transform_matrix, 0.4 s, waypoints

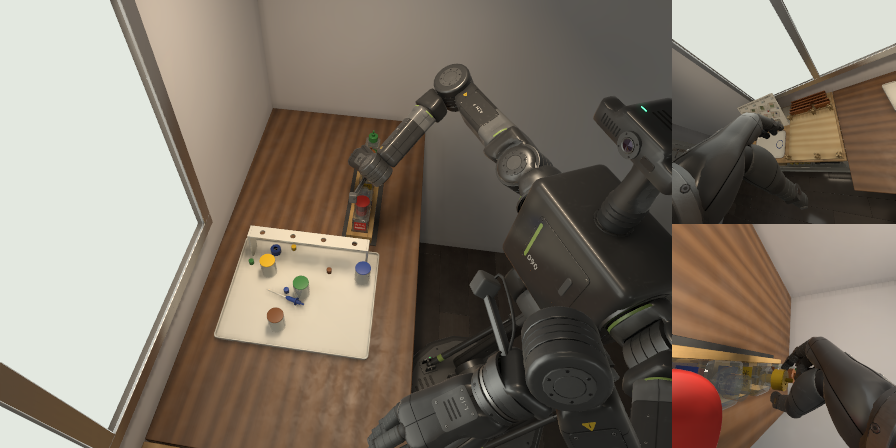R 233 -612 126, -52 -35 -78, 50 -87 6, 22, tips 14 22 124, 15 73 126, 6 45 65, -10 42 57, -22 41 52. L 479 234 560, 0 0 -100, -100 0 0, 96, tips 15 12 123, 21 -106 124, 4 -106 125, -13 -107 122, -28 -104 102. Base. Camera 618 339 1154, -17 -59 -79, -96 28 0
right matrix: 0.697 0.496 -0.518 0.233 0.357 -0.867 -0.349 -0.612 -0.622 0.058 -0.781 0.126; gripper: 0.022; thumb: 0.014 0.022 0.124; index: 0.015 0.073 0.126; middle: 0.006 0.045 0.065; ring: -0.010 0.042 0.057; little: -0.022 0.041 0.052
left matrix: 0.000 -1.000 -0.004 0.479 -1.000 0.000 0.005 0.234 -0.005 0.004 -1.000 0.560; gripper: 0.096; thumb: 0.015 0.012 0.123; index: 0.021 -0.106 0.124; middle: 0.004 -0.106 0.125; ring: -0.013 -0.107 0.122; little: -0.028 -0.104 0.102
base: 0.000 0.000 0.000

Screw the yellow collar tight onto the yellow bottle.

right matrix: 0.489 0.810 -0.325 0.231 0.614 -0.584 -0.532 -0.612 -0.620 0.060 -0.782 0.177; gripper: 0.024; thumb: 0.015 0.019 0.125; index: 0.015 0.075 0.126; middle: 0.006 0.044 0.074; ring: -0.010 0.040 0.066; little: -0.022 0.040 0.058
left matrix: 0.000 -1.000 -0.004 0.478 -1.000 0.000 0.004 0.234 -0.004 0.004 -1.000 0.560
